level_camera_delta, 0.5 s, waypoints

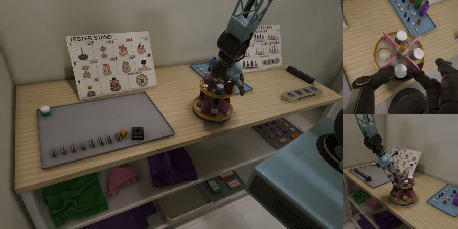R 268 499 910, 12 86 50, 99 -11 -6, 29, tips 0 -27 175, 30 96 176, 0 25 178, -30 94 176. Camera 684, 6 60 80, 99 -10 0

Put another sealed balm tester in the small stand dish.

R501507500500500500485t500513496i500500500m500479492r500500500
